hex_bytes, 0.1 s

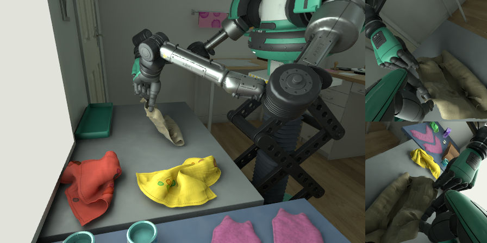R -129 240 801, -10 99 -1, 25 2 -97, 0, tips 16 40 123, 17 54 124, 6 45 63, -10 43 56, -22 42 51. L -99 241 683, -10 99 -2, 24 0 -97, 0, tips 16 -38 123, 17 -53 124, 7 -45 63, -11 -43 56, -22 -42 51. Base. Camera 1089, 1 39 92, 100 -2 0

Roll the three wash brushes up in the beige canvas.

84D8037CA7FC7EA809FFF8008008008008008008008008008008008008008008008467FE7CE7FB7D580EFFF800800800800800800800800800800800800800800800800800800
